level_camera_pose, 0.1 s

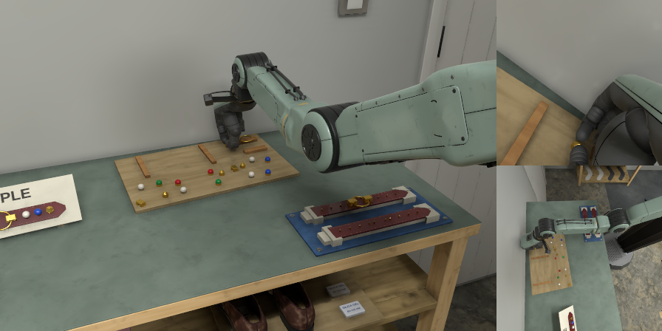R -54 532 1090, 0 100 0, -35 0 94, 0, tips 22 41 129, 24 68 131, 8 52 89, -13 48 79. Base. Camera 1393, 0 48 88, 100 1 0
R486633523500600500465500594000t500500500i500500500m500500500r500500500 B500500500

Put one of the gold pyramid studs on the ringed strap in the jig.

Rt501503499i501497499m500500496r500500496
